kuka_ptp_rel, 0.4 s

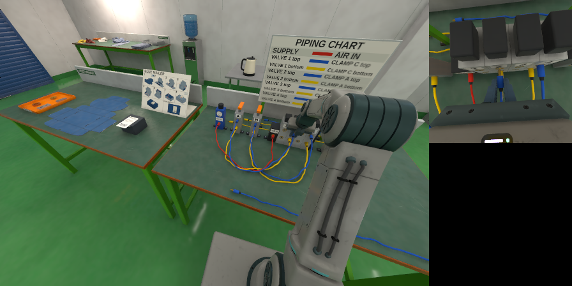R joints 5 29 -3 91 4 36 -4, 688 -75 113, 42 -4 -91, -10 -100 0, 14. Torso joints 440. Base. Camera 3 173 607, 70 20 -69, 27 -96 0

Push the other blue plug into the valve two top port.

PTP_REL {A1 -0.06, A2 1.53, A3 -0.03, A4 -2.42, A5 -0.03, A6 0.92, A7 0.16}
GRIP(0.1)
